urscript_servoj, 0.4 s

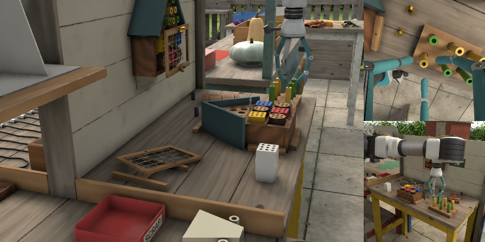R joints 78 112 -90 120 -92 78 -45, 252 -492 966, 0 0 -100, -59 -81 0, 50, tips 0 -32 199, 27 16 199, -27 16 200. Torso joints 421. Base. Camera 738 821 1310, -9 -94 -34, -99 10 -2
servoj([1.3670, 1.9523, -1.5651, 2.1015, -1.6080, 1.3617, -0.7821])
rq_move(182)
set_thumb([0.000, -0.032, 0.199])
set_index([0.027, 0.016, 0.199])
set_middle([-0.027, 0.016, 0.200])
set_torso([0.421])
set_base([0.000, 0.000, 0.0000])

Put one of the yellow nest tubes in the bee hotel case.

servoj([1.3628, 1.9351, -1.6162, 2.0909, -1.6349, 1.3137, -0.7819])
rq_move(195)
set_thumb([0.000, -0.026, 0.199])
set_index([0.024, 0.014, 0.199])
set_middle([-0.023, 0.013, 0.200])
set_torso([0.420])
set_base([0.000, 0.000, -0.0002])
